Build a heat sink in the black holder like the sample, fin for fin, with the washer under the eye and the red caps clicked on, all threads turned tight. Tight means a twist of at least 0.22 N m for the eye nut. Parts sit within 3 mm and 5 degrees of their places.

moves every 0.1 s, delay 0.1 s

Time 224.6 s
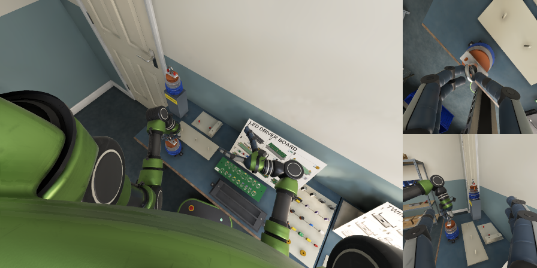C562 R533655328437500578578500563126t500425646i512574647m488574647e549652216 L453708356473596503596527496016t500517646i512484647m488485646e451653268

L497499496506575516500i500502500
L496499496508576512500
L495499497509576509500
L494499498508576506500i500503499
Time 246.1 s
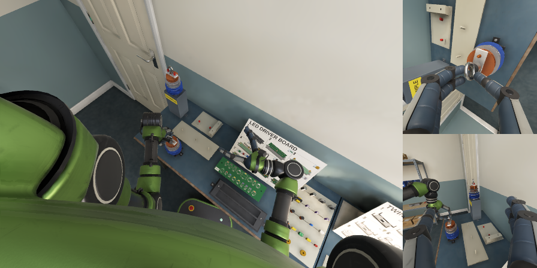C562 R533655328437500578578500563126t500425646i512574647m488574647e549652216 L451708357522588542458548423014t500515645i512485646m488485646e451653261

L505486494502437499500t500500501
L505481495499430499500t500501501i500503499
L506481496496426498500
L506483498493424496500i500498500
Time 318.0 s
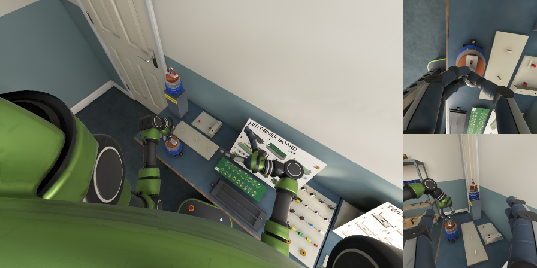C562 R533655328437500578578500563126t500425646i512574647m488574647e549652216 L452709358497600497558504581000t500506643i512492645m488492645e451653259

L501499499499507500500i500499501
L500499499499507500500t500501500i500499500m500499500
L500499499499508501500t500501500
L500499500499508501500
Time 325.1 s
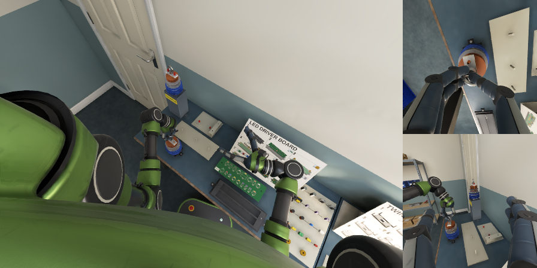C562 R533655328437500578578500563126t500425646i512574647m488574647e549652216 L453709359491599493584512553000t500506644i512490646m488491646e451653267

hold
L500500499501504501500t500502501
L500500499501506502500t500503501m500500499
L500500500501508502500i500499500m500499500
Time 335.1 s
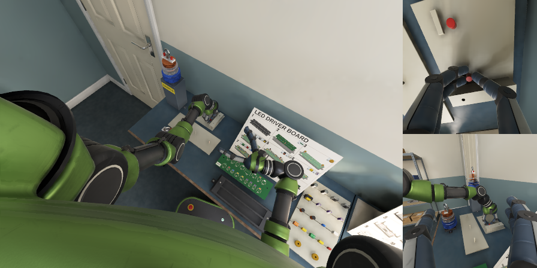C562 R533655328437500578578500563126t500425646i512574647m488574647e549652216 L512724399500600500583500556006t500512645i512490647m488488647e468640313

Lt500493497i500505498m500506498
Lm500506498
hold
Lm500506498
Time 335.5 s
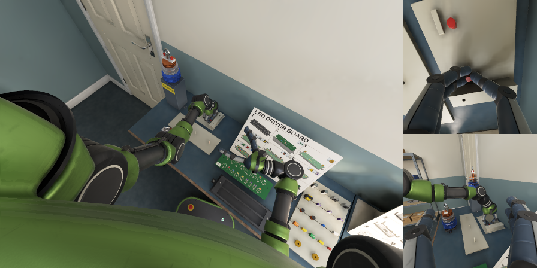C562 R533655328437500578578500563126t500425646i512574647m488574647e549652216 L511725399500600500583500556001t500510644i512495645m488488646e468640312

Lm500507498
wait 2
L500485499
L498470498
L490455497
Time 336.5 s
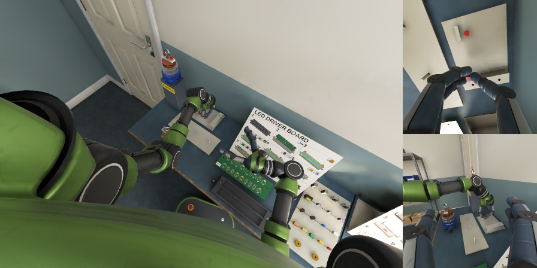C562 R533655328437500578578500563126t500425646i512574647m488574647e548652216 L504709397500600500583500555001t500509644i512495644m488488647e464644306

L433464482499505500500i500501500m500509497
L433465479499505500500
L434465475499505501500
L436465469500505501500
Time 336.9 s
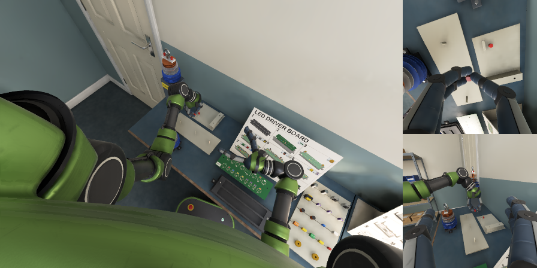C562 R533655328437500578578500563126t500425646i512574647m488574647e549652216 L485698391501600500586499551000t500509644i512496644m488488647e456648298

L438464464500505501500
L442464458500505500500
L445465455499505500500
L448466452499505500500
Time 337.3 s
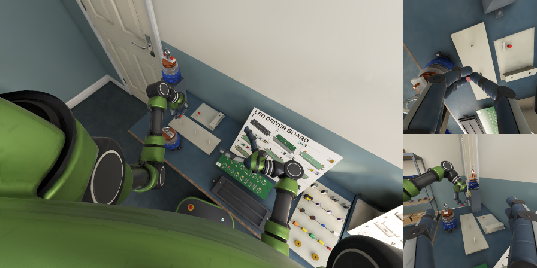C562 R533655328437500578578500563126t500425646i512574647m488574647e549652216 L466687381500600501588499547000t500509644i512496644m488488647e451651289

L450468452499505501500
L459474457499504501500
L469482464499503501500
L481490476
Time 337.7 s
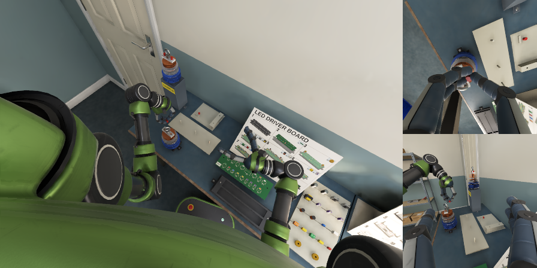C562 R533655328437500578578500563126t500425646i512574647m488574647e549652216 L452678367500600501591499542000t500509644i512496644m488488647e449652280

hold
hold
Lt500496499m500510496
hold
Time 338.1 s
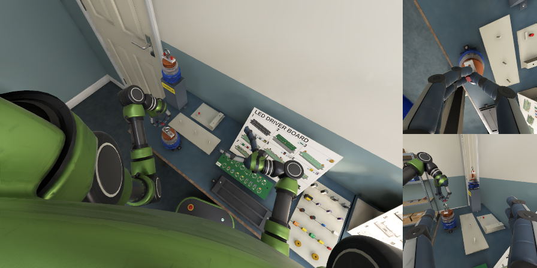C562 R533655328437500578578500563126t500425646i512574647m488574647e549652216 L449676363500600500591500541000t500509644i512496644m488488647e449653277

hold
L499510501
L498519503m500508497
L499526503t500496499i500499500
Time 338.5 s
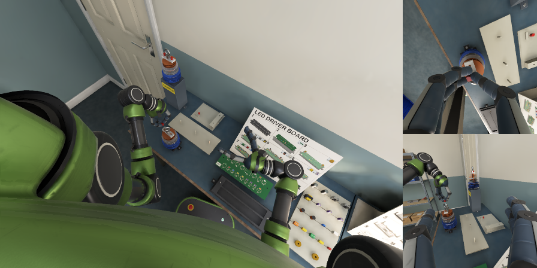C562 R533655328437500578578500563126t500425646i512574647m488574647e549652216 L448677363500600500591500541001t500510645i512496644m488489646e449653277

L501525500m500507497
L502520498
L502515497t500496499
L501511497t500497499i500499501m500506498
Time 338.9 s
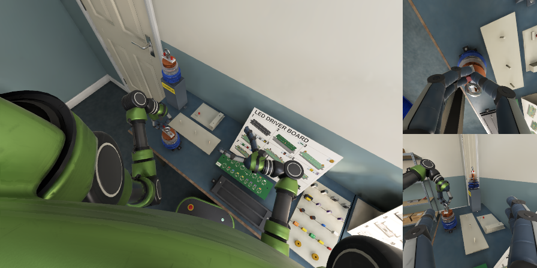C562 R533655328437500578578500563126t500425646i512574647m488574647e549652216 L449685363500600499591500541001t500510645i512495644m488489646e449653275

L501509498
Li500499501m500505498
Lt500497499i500499500m500504498
Lt500498499i500499500
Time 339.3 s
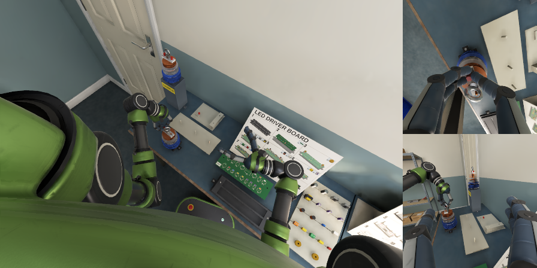C562 R533655328437500578578500563126t500425646i512574647m488574647e549652216 L449688363500600500591500541002t500511646i512494645m488488646e449653274

Li500498500
Li500499500
Lt500497499i500501500m500506498
Lm500505499
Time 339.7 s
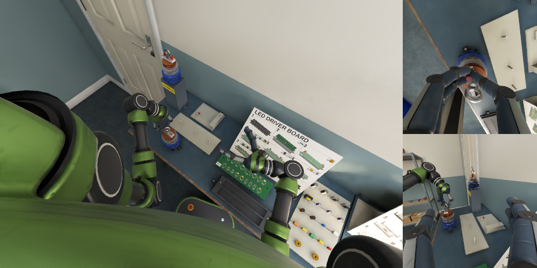C562 R533655328437500578578500563126t500425646i512574647m488574647e549652216 L449688363500600500591500541003t500511645i512493645m488488646e449653274

Lt500499500i500501500m500502500
Lt500501500i500498500m500499500
Lt500503500i500497500m500498499
Lt500504500i500495500m500497499
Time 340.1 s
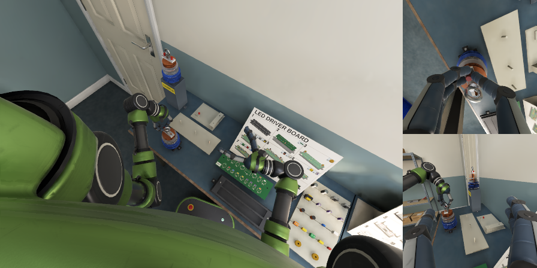C562 R533655328437500578578500563126t500425646i512574647m488574647e549652216 L449688363500600500591500541004t500511646i512493645m488487647e449653274

Lt500505500i500495500m500496500
Lt500507500i500491501m500494500
Lm500497500
Li500494501m500498500
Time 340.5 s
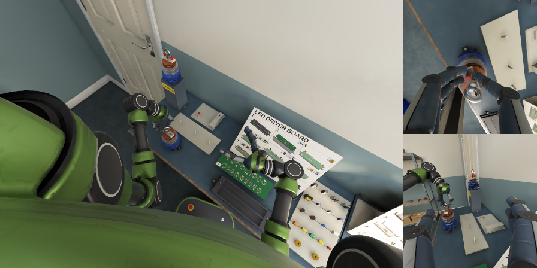C562 R533655328437500578578500563126t500425646i512574647m488574647e549652216 L449688363500600500591500541017t500518646i512486646m488482646e449653274

hold
hold
hold
L500492502
L501487505
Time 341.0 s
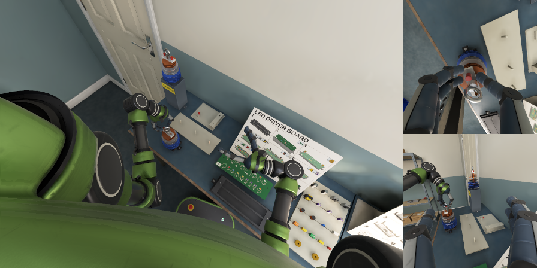C562 R533655328437500578578500563126t500425646i512574647m488574647e549652216 L449688363500600500591500541021t500520646i512482646m488481646e449653274

L506487508
L511492509
L510499507
L506504503
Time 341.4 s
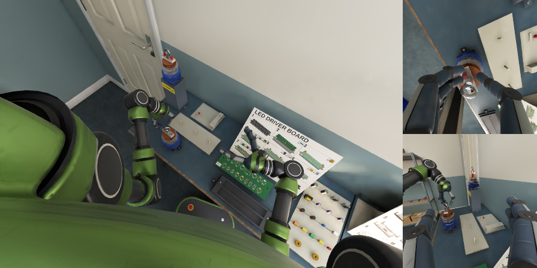C562 R533655328437500578578500563126t500425646i512574647m488574647e549652216 L451685366500600500591500541022t500520646i512482646m488481646e449653276

L501506500
L499506498
L498506498
Lm500499502
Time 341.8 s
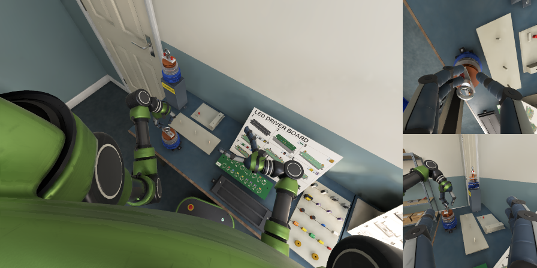C562 R533655328437500578578500563126t500425646i512574647m488574647e549652216 L451686366499600500591501541021t500520646i512482646m488482645e449653277

Lm500498502
Lm500497503
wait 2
L499494500t500498500i500501500m500498502
L499486503t500495498i500503499m500501500
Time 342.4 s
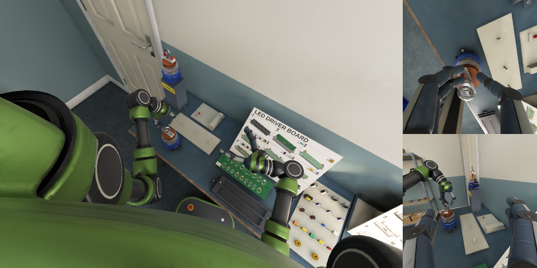C562 R533655328437500578578500563126t500425646i512574647m488574647e549652217 L451686367499600500591501541021t500520646i512482646m488483645e449653278

L506485514499496501500t500492497i500506498m500504499
L517490525498491502500t500492497i500506498m500506498
L529505534497486503500m500504499
L539518538497483504500t500505503i500497502m500497502
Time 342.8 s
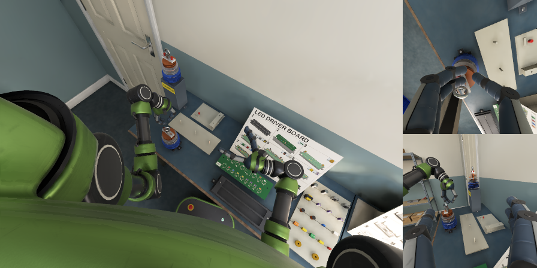C562 R533655328437500578578500563126t500425646i512574647m488574647e549652216 L453683371498600498589502546008t500512643i512487645m488487645e449652281

L544528540497482505500t500507503m500496502
L546532541497481505500
L547533541497481505500
L547534541497481505500i500499500
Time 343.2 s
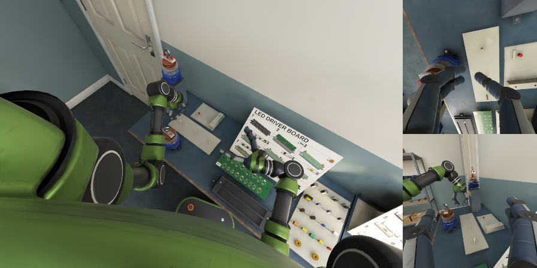C562 R533655328437500578578500563126t500425646i512574647m488574647e549652216 L466691383494600492578509562017t500517645i512484647m488484647e451650290

L547534541497481505500
L546534541497481505500
L545534541497481505500
L543533538497483504500
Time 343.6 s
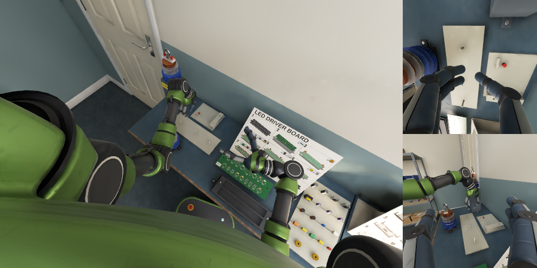C562 R533655328437500578578500563126t500425646i512574647m488574647e549652216 L480701396491599486564517575018t500518645i512483647m488483647e457646303

L535531530498486503500
L525527521499490502500
L514518511
L506510505501497501500
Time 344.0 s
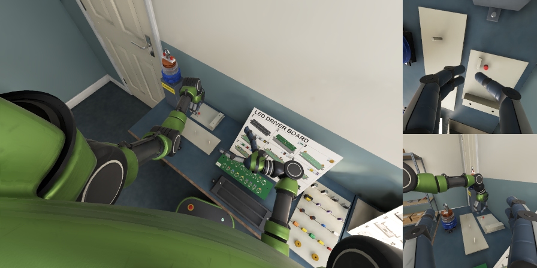C563 R533655328437500578578500563126t500425646i512574647m488574647e548652215 L490711405489598481551521583018t500518645i512483647m488483647e464637317

hold
hold
L500500499
hold
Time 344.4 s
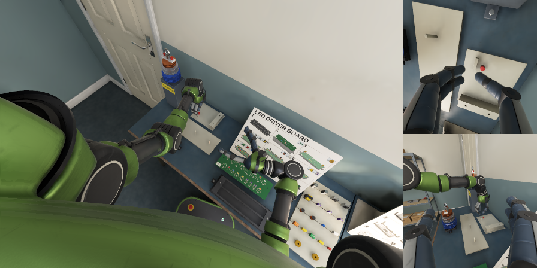C562 R533655328437500578578500563126t500425646i512574647m488574647e549652216 L491713406489598482550521584018t500518645i512483647m488483647e465635320

hold
L501500498500496500500
L502501498500493500500
L502507498500492500500
L502513498500494500500
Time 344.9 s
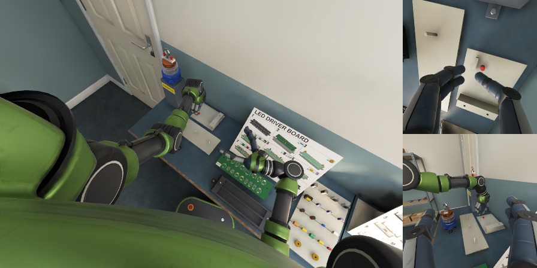C563 R533655328437500578578500563126t500425646i512574647m488574647e549652216 L491713406490598481546521586018t500518645i512483647m488483647e466635320

L501518499500496500500
L501520499
L500515499
hold
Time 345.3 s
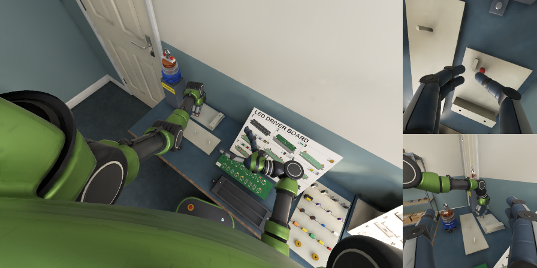C563 R533655328437500578578500563126t500425646i512574647m488574647e549652216 L492719406491598481543522588018t500518645i512483647m488483647e466634322

hold
hold
hold
L500501499
L501503499
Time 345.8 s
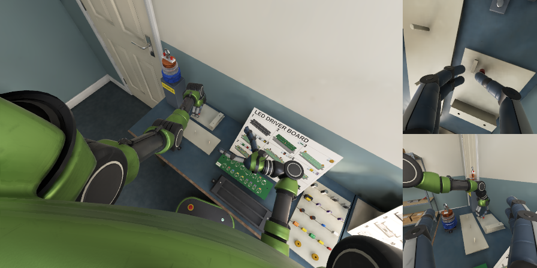C562 R533655328437500578578500563126t500425646i512574647m488574647e549652216 L492720406491598481542521588018t500518645i512483647m488483647e467633322

L502503502
L502502505
L503502508
L504501511t500503501
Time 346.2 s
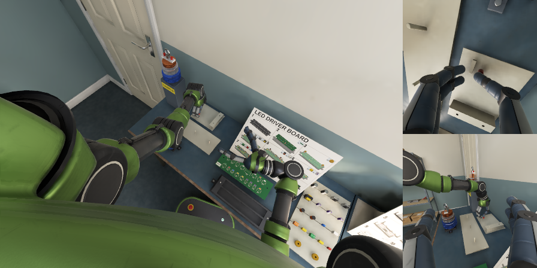C562 R533655328437500578578500563126t500425646i512574647m488574647e549652216 L492721407491598481542521588015t500515644i512483647m488483647e467632324

L504501511t500504502
L503500510t500505502
L502500507t500506502
Lt500507502
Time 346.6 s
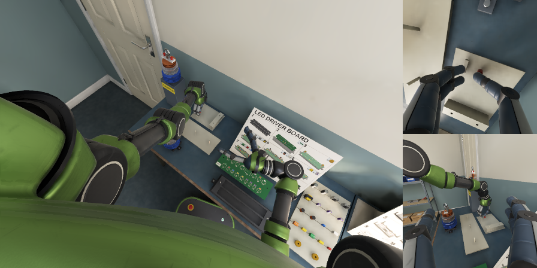C562 R533655328437500578578500563126t500425646i512574647m488574647e549652216 L493721411491598481542521588014t500514644i512483647m488483647e469627330

Lt500508502
hold
Lt500507502
hold
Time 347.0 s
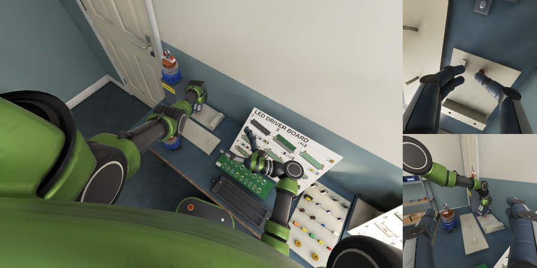C562 R533655328437500578578500563126t500425646i512574647m488574647e549652216 L494721412491598481542521588017t500518645i512483647m488483647e469624332

Lt500506502
hold
L499500498500500500500t500507502i500499500m500499500
L500492499502500499500
L501483500504500498500
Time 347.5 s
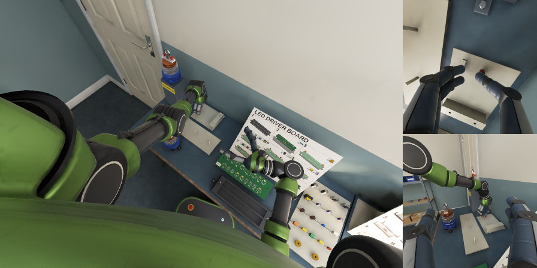C562 R533655328437500578578500563126t500425646i512574647m488574647e549652216 L494721412491598481543521588019t500519645i512483647m488483647e469625332

L504478503509500495500
L506477505514500493500t500497500
L506486504514500493500t500495499
L506494503512500494500
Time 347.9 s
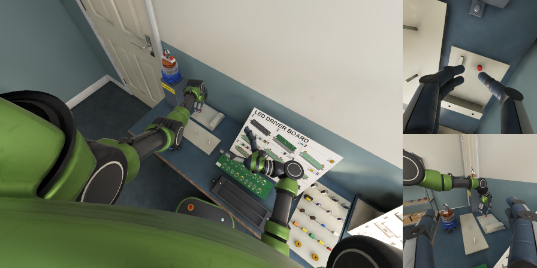C563 R533655328437500578578500563126t500425646i512574647m488574647e549652215 L495715413496599491543510590023t500523647i512482647m488482647e467632324

L504500502508500496500
Lt500499499
hold
hold
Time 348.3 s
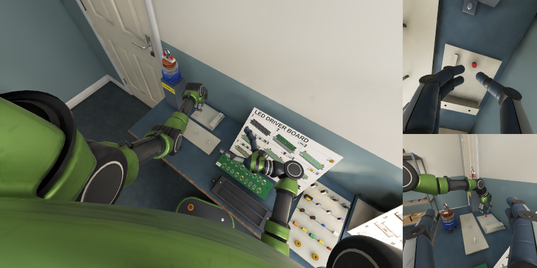C562 R533655328437500578578500563126t500425646i512574647m488574647e549652216 L496715414500600499543501590020t500519646i512482647m488482647e466636319

hold
hold
L502511502
L504523505
L504529505
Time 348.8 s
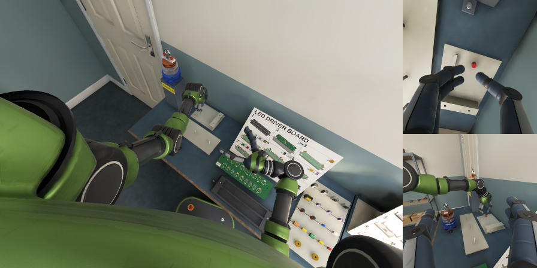C562 R533655328437500578578500563126t500425646i512574647m488574647e549652216 L496715415500600500543500590020t500519645i512482647m488482647e466636319

L502527504
L500518501
hold
hold
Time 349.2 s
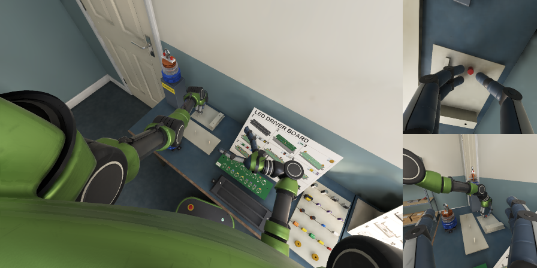C563 R533655328437500578578500563126t500425646i512574647m488574647e548652215 L497724416500600499544501590020t500519645i512482647m488482647e468631325

hold
Lm500499500
hold
Lt500496500i500504500m500504500
Li500505500
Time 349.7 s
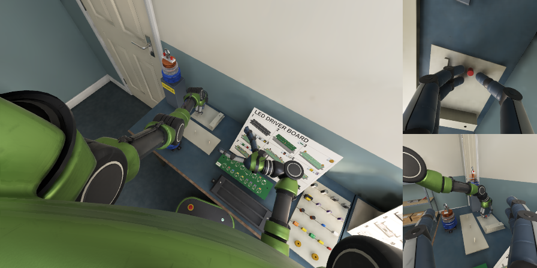C562 R533655328437500578578500563126t500425646i512574647m488574647e549652216 L497724416500600500543500590020t500519645i512482647m488483646e468630326

Lt500496500m500505500
Lt500496500i500505500m500505500
Lt500496500i500504500m500504500
Lt500496500
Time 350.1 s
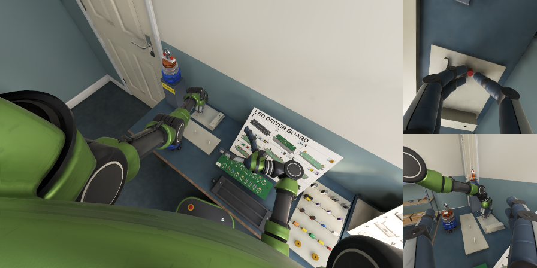C562 R533655328437500578578500563126t500425646i512574647m488574647e549652216 L497724417500600500543500590011t500515645i512487647m488487647e468630326

Lt500498499i500502499m500502499
Lt500496498i500504498m500503498
Lt500493497i500507497m500505498
hold
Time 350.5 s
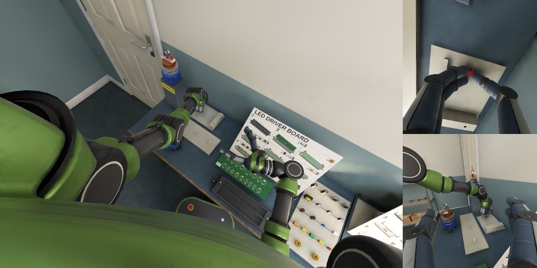C562 R533655328437500578578500563126t500425646i512574647m488574647e549652216 L497725416500600500543500590005t500512645i512489646m488491646e468630326

hold
Lm500502499
Li500507498
Lm500501500
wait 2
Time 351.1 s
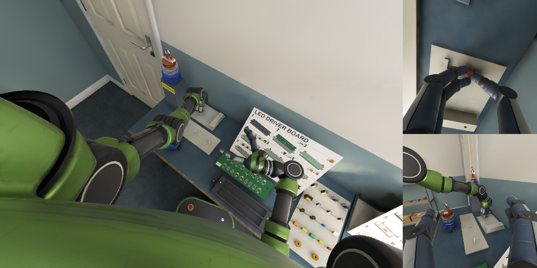C562 R533655328437500578578500563126t500425646i512574647m488574647e549652216 L497725416500600500543500590002t500511644i512489646m488495644e468630326

L500486499
L499472498
L496457494
L490449486500499500500
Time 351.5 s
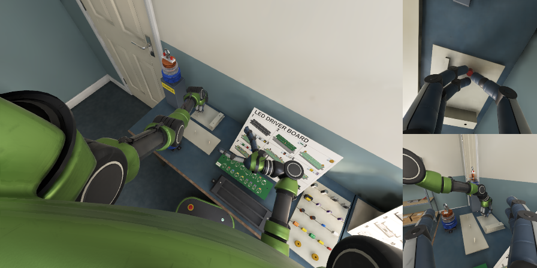C563 R533655328437500578578500563126t500425646i512574647m488574647e549652215 L497722416500600500544500590001t500511644i512489647m488496644e467632324

L479448474500498500500
L470451464500496500500i500509497
L463455457500496500500
L461458454499496500500
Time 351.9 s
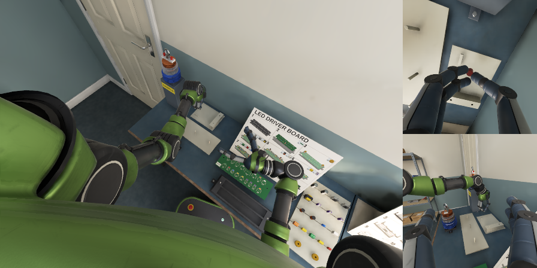C563 R533655328437500578578500563126t500425646i512574647m488574647e548652216 L493707411500600500542500591001t500510644i512489647m488496644e463641312

L460459452499496500500
L460459452499496501500
L460459452499496501500
L459458452499496501500
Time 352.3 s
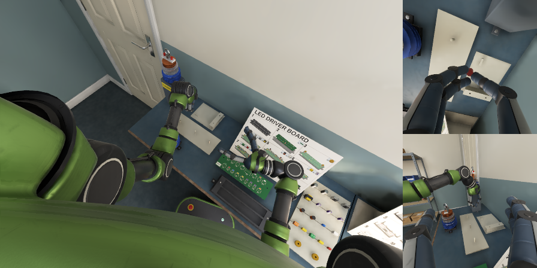C562 R533655328437500578578500563126t500425646i512574647m488574647e549652216 L481694397500600501538499592001t500511644i512489647m488496644e457648296

L460459451499496500500
L461461449499496500500
L465466445499495500500
L469471441499495501500
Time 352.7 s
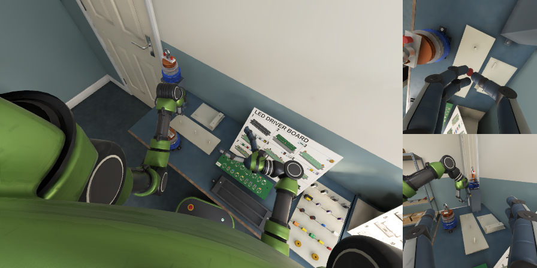C562 R533655328437500578578500563126t500425646i512574647m488574647e549652216 L469682383500600501534499594001t500511644i512489647m488496644e453652284

L477480436499495501500
L484489434499496501500
L490499442499497500500
L493504455499497500500
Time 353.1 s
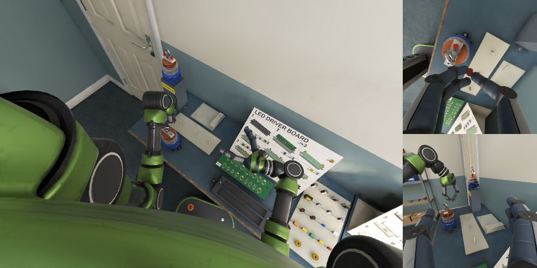C562 R533655328437500578578500563126t500425646i512574647m488574647e549652216 L462675364500600500529500596001t500511644i512489647m488496644e451653268

L495505472
hold
Lt500496499i500510496m500501500
hold
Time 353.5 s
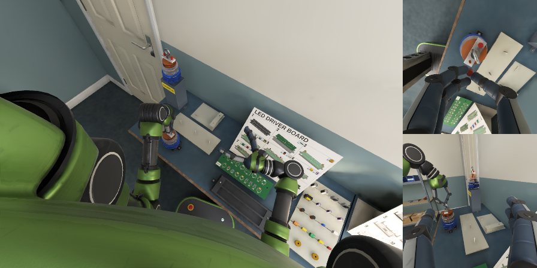C562 R533655328437500578578500563126t500425646i512574647m488574647e549652217 L460676354500600500527500596001t500511644i512489647m488496644e450653257

hold
hold
L502510497
L503520497
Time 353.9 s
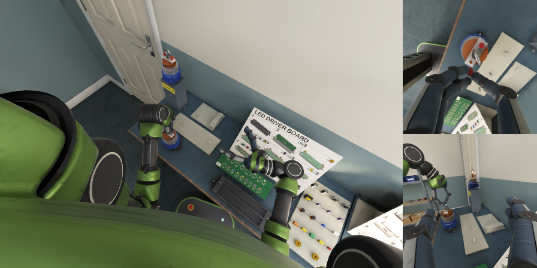C562 R533655328437500578578500563126t500425646i512574647m488574647e549652216 L460676353500600500527500596001t500511645i512490647m488496644e450653256

L502527498
L500526500
L498521501
L498515501
